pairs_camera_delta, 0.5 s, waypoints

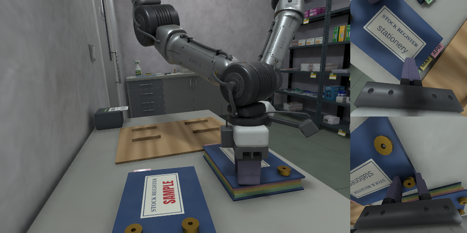R 140 109 423, 7 97 25, -13 25 -96, 33. L 190 57 593, -39 91 -16, -65 -15 74, 0. Base. Camera 1119, -7 -97 -25

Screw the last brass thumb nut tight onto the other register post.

R: position x=+0 y=+0 z=+0 rotation rx=-4.6 ry=-59.2 rz=-15.6 | L: position x=+1 y=+4 z=+3 rotation rx=+0.2 ry=+0.0 rz=-0.2 grip=+1 | base forward=+0 left=+0 turn_left=+0.0
